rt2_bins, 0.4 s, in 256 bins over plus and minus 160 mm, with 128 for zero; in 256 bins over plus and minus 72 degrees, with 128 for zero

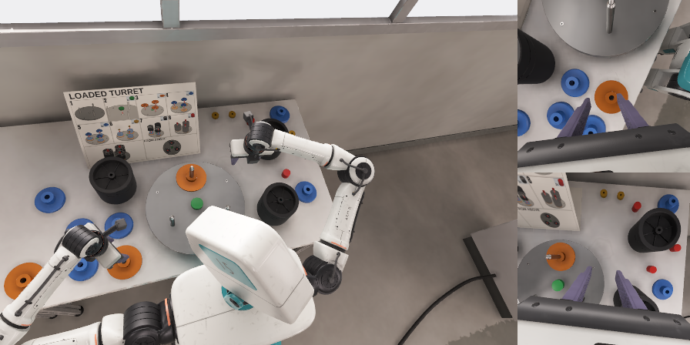R 483 -143 204, 19 -2 -98, -11 -99 -1, 57. L 296 307 102, 8 -15 -99, -86 -51 0, 63. Base. Camera 32 146 1196, 35 -30 -89, -28 -94 20

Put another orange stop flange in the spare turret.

0 112 52 128 129 137 121 142 111 124 100 125 126 91 130 128 128 128
